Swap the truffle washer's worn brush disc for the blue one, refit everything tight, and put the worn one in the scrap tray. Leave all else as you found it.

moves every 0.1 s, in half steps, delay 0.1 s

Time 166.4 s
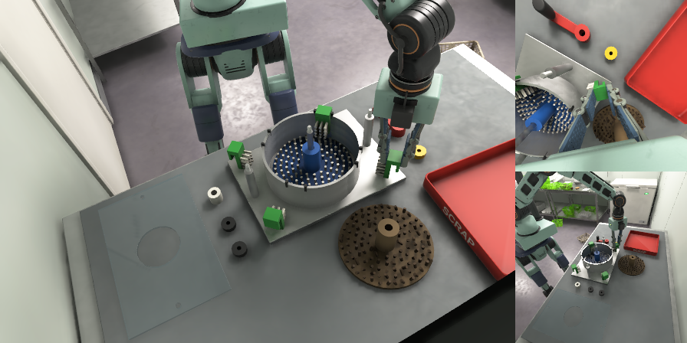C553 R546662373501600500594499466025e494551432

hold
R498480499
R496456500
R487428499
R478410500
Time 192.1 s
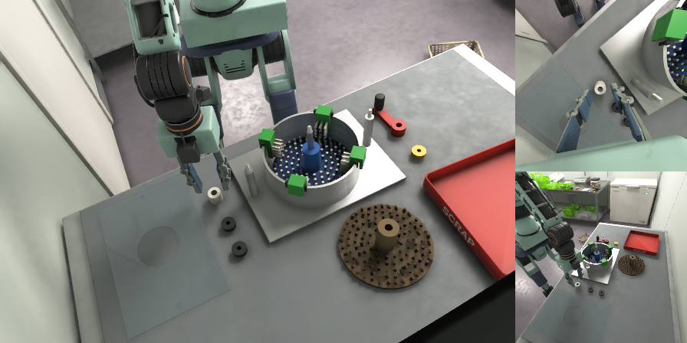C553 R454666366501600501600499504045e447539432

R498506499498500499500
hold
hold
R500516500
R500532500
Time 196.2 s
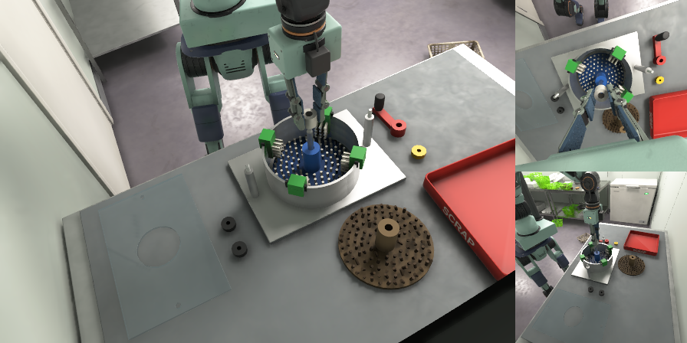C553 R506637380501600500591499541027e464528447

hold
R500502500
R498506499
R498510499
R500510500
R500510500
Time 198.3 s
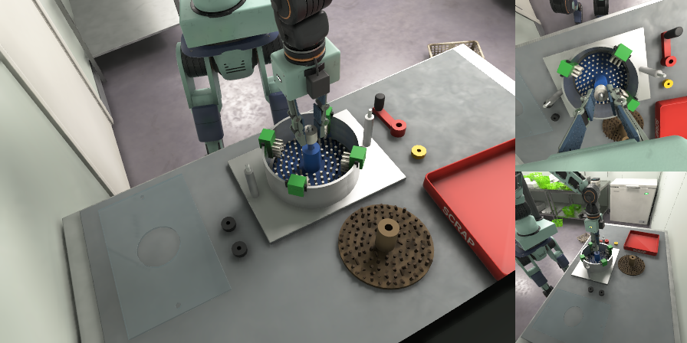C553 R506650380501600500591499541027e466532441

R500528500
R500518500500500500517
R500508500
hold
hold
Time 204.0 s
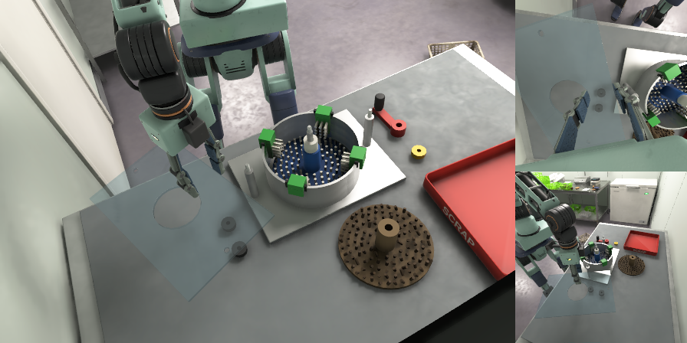C553 R458645361501600500562499578054e443534438

R558448549500454500500
R569458559500446500500
R581458568500438500500
R587464573497434501500
R587472575497432501500
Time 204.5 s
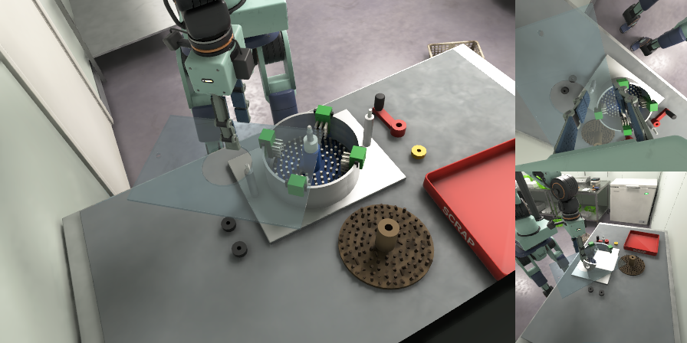C553 R478633378501600500513500599054e448525452

R585478574500434500500
R577484567500440500500
R563504553500452500500
R547524540500466500500
R528544522499480497500
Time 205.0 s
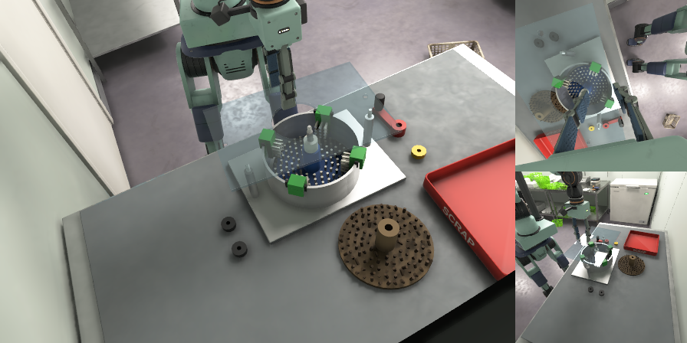C553 R497633395500600501463499593054e453522458

R513552510499490497500
R503544503
R502532501
R500518500
R499510502
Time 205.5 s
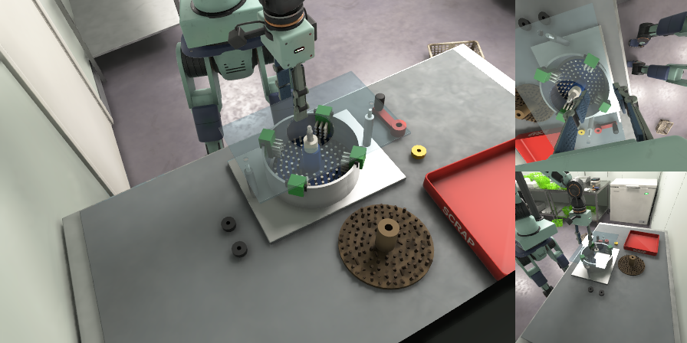C553 R498644396500600501458499591054e453524452

R500504500
hold
hold
R500496500496498499500
hold
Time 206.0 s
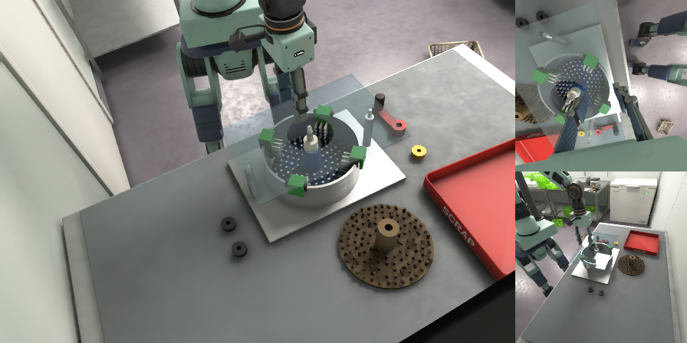C553 R498645396500600500458500591054e453524452

hold
hold
R498502499498502499500
R498504499
R500506500
R502506501499500497500
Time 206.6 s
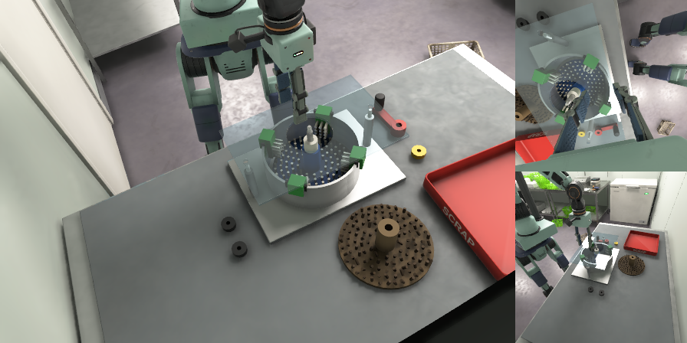C553 R498645396500600500459500591054e453525452

R502506501
R500506500
R499506502
R499506502
R500502500
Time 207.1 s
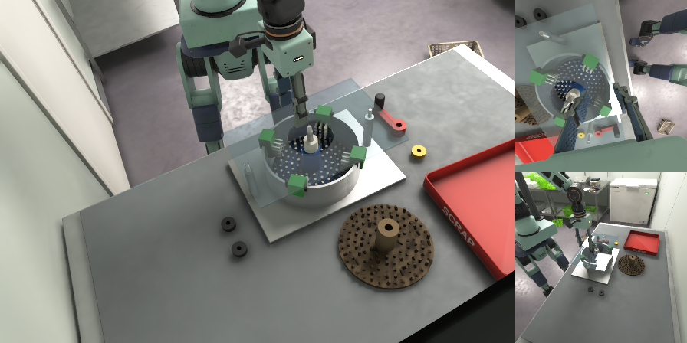C553 R498648396501600500459500591054e453525451

hold
hold
hold
R500506500
R500514500
R500514500
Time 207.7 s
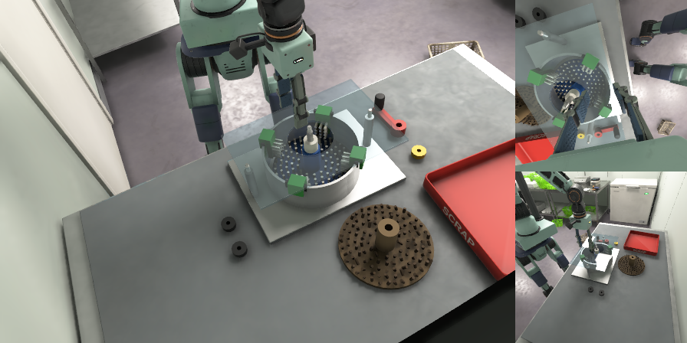C553 R498649396501600500459500591054e453526449

R500510500500500500514e495504491
Re494502493
hold
hold
hold
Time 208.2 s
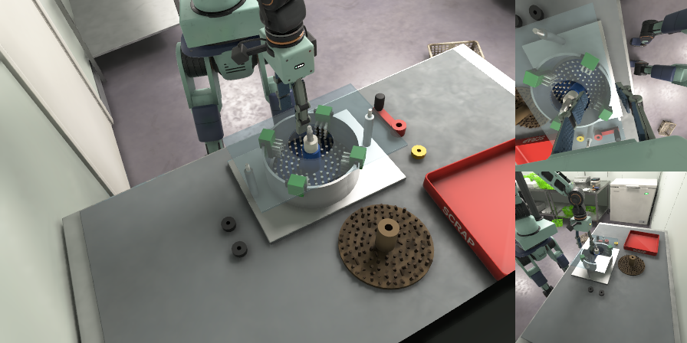C553 R498651396501600500459500591068e452527448

hold
R500482500
R499460497
R495438491500500500497
R490432483500498500500
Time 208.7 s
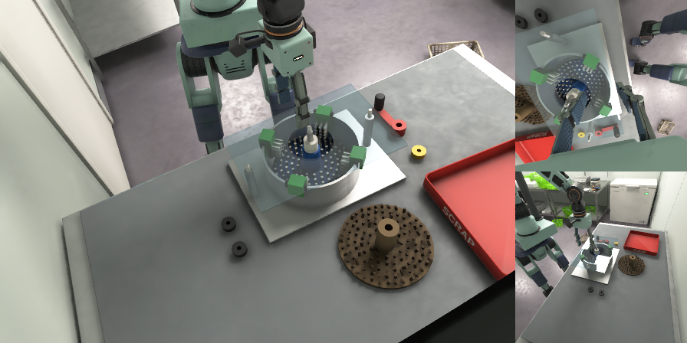C553 R498643395501600500459501591067e452524453

R486442471500496500495
R479462460500494500490
R468488440502490501500
R460508422502488501490
R453518406500486500500
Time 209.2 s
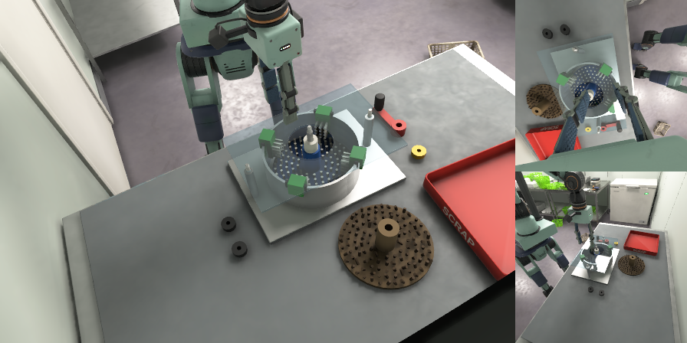C553 R491635382501600501452500588050e448527448

R448522398497486501494
R446522397497486501500
R447522395498484499500
R448524398498484499500
R453528406497486501500
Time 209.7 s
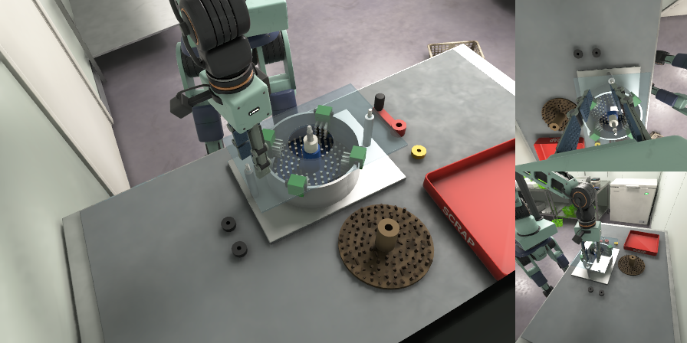C553 R477641354502600501440500580044e442542430

R464534428497490501500
R476542447497494501500
R481562460498494499500
R485580466498494499500
R486582471
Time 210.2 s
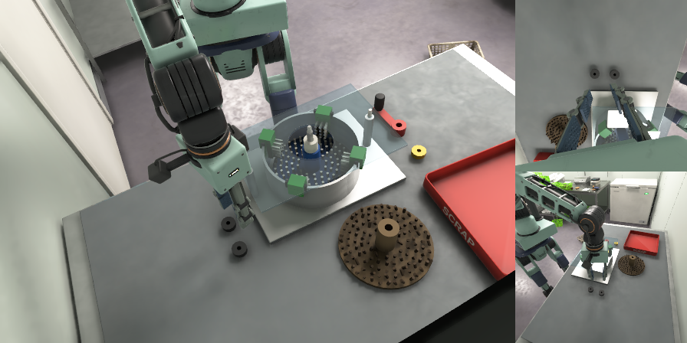C553 R469656339502600501434501575044e441557417

R490568477497498501500
R494548483497496501500
R495532490
R497518492
R498512495
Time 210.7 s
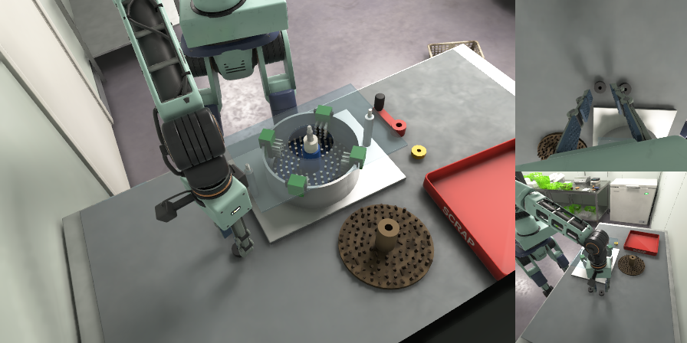C553 R467668335501600500433501574044e441566413

hold
hold
hold
R500512500
R502524501501498498500
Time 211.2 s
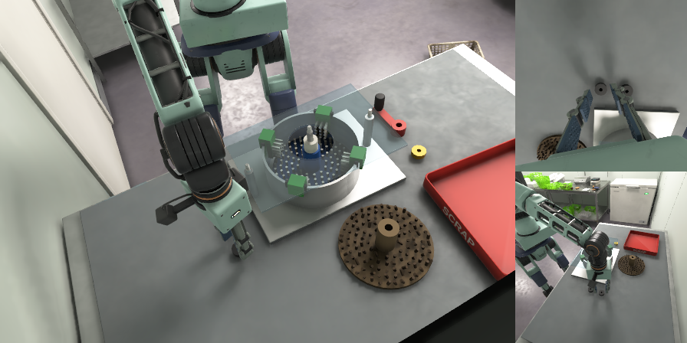C553 R467670335501600499433501574044e441566412

R502526501
R500520500500500500500
R500514500
R502510501
R500504500
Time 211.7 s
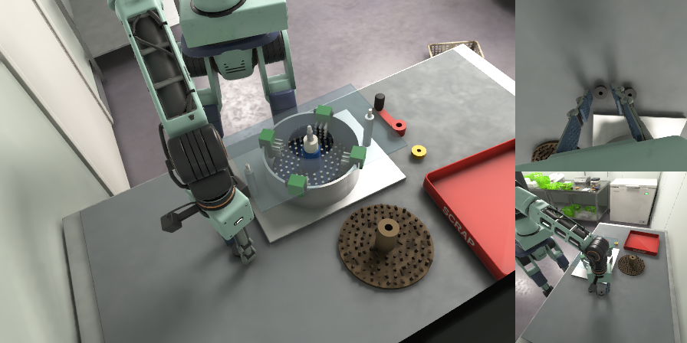C553 R467675335501600500432501574044e441569411

hold
R500500500500500500476
hold
hold
hold
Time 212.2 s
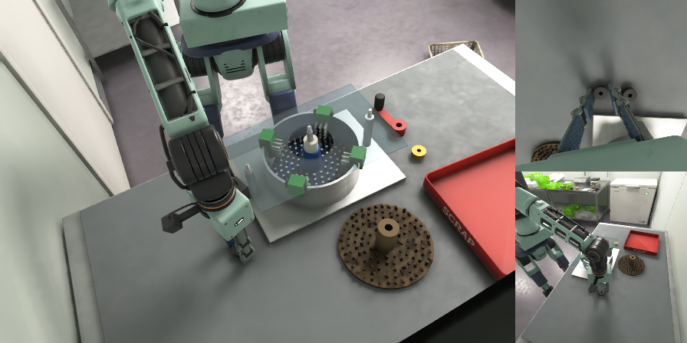C553 R467675335501600500432501574028e441569411

hold
hold
R500500500500500500492
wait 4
R499480502
R502456507500498500500
R505430521500494500500
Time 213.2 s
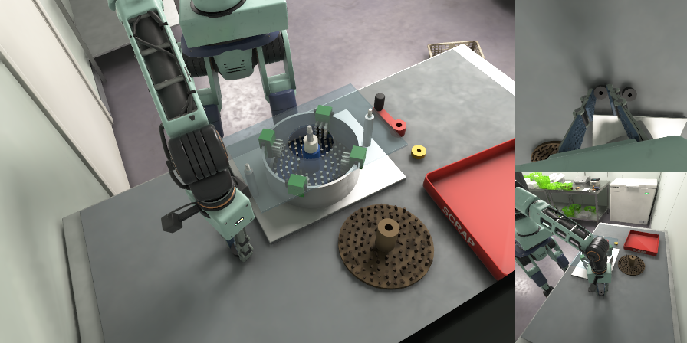C553 R467672335501600500432501574027e441566412

R509414536500490500500e485438537
R510400545500486500500
R510396551502486501500
R512408556503484499500
R516422562503482499500
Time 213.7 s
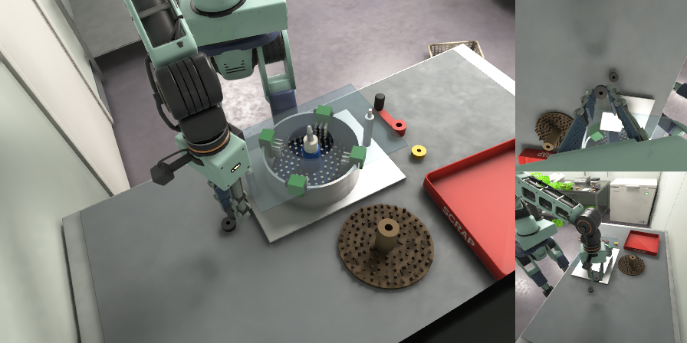C553 R470648346501600499425502566027e438547426

R516444564502482501500
R516464564502482501500
R514496557503482499500
R511520549503484499500
R507532531
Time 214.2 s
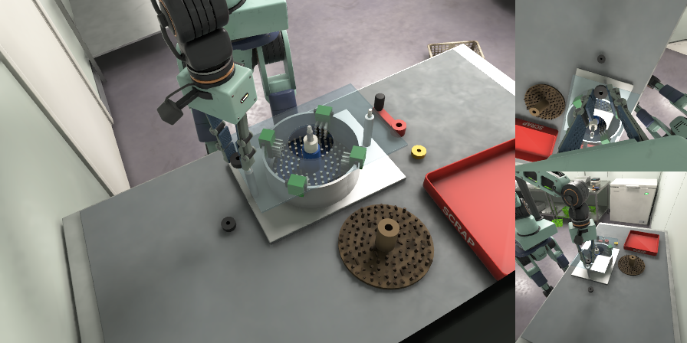C553 R474638363501600500415501552027e437536437

R505530515500496500500
R502522505
R501514503
hold
hold
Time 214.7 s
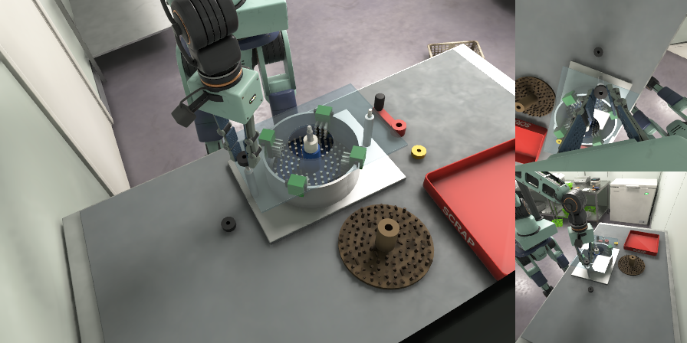C553 R475644366501600500413501549027e437537436

hold
R500502500
R501506498
R501510498
R498510499
R500508500
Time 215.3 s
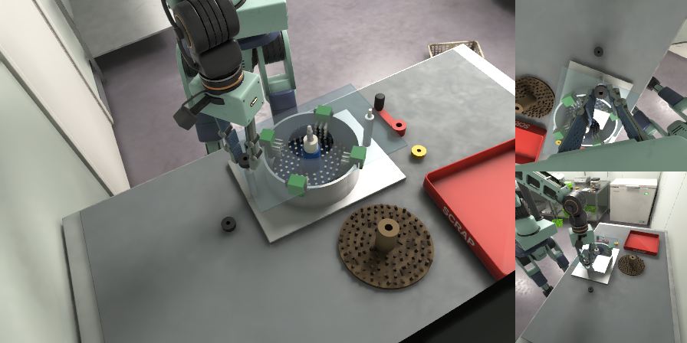C553 R475646366501600500413501549027e437537436

R500508500
R500508500
R500510500
hold
R500504500
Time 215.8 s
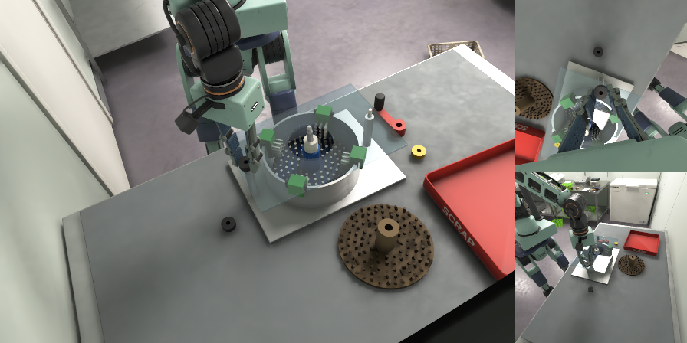C553 R475648366501600500413501549027e437538435

hold
hold
R500500500502550501500
R500500500502600501500
R500500500502618501500
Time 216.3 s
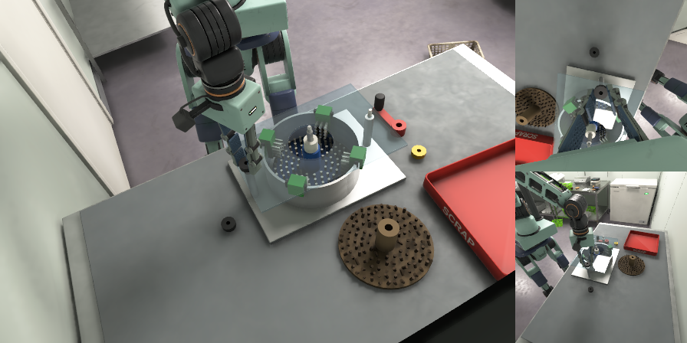C553 R475648365501600500436501577027e440537435

R500500500502620501500
R500500500502620501500
R498500499502620501500
R498500499502618501500
R498500499502620501500
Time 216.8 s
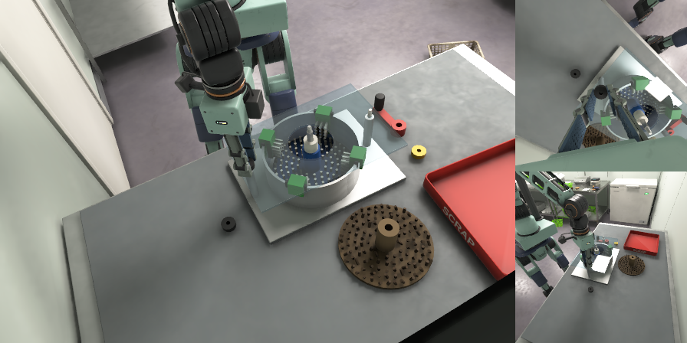C553 R475648365501600499541500591027e450534437

R498500499503620499500
R498500499503620499500
R497500501503618499500e522500500
R496500500503620499500
R496500500503620499500
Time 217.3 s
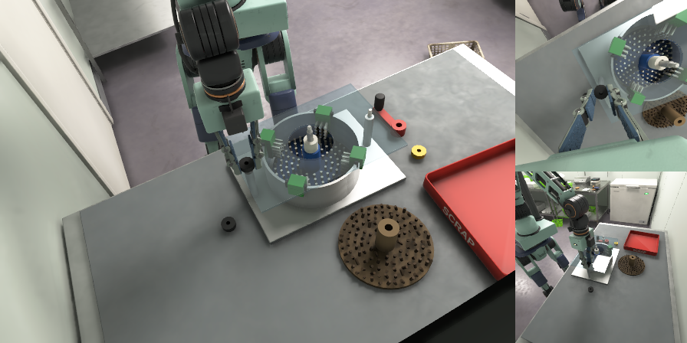C553 R475648365501600499600499503027e457533439

R496500500502622501500
R497500501502620501500
R497500503502620501500
R497500503502620501500
R497500503502622501500
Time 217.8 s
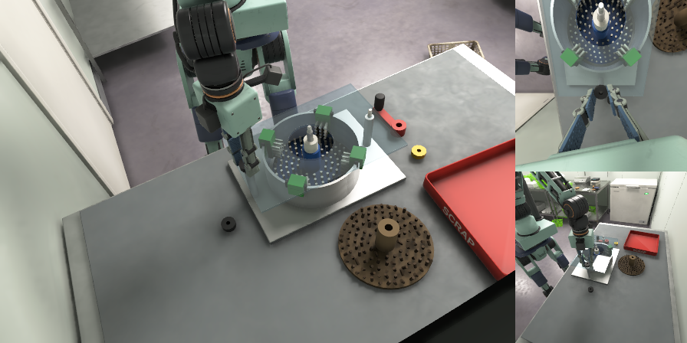C553 R475648365501600499545499411027e465533440

R497500503502618501500
R497500503502618501500
R497500503504620501500
R497500503504612501511
R497500503502570501500
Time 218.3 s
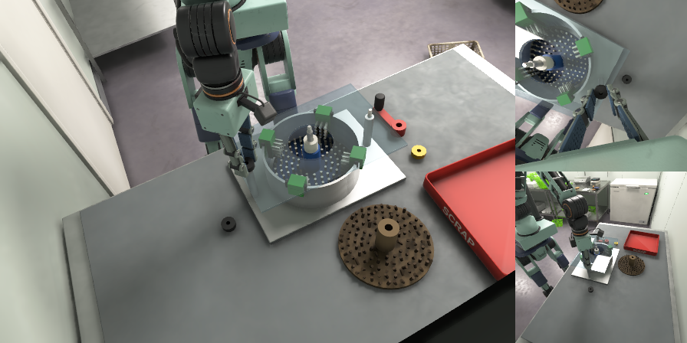C553 R475648365501600499441500420028e473533441

R497500501502524501500
hold
R503502499502492501500
R502500501500450500500
R500500500500404500500
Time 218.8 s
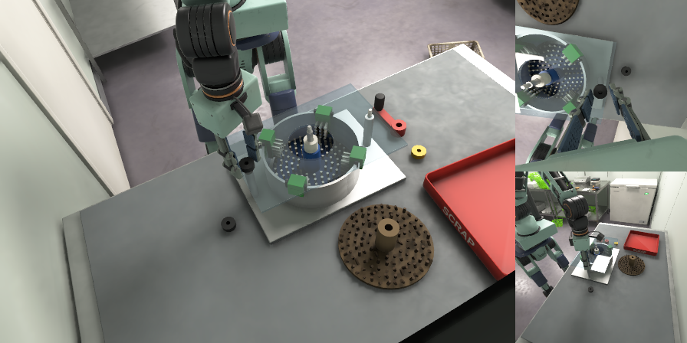C553 R475649365501600500444500417038e473533441

R500500500501384498500
R501500498501380498500e462496494
R501500498498380499500
R501500498498378499500
R502500501501380498500
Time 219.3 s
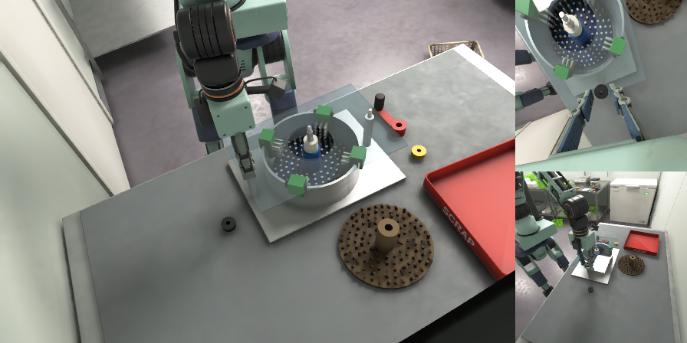C553 R475649365501600500550499413038e465533440

R500500500501382498500
R500500500498380499500
R500500500498380499500
R500500500500380500500
R500502500500378500500
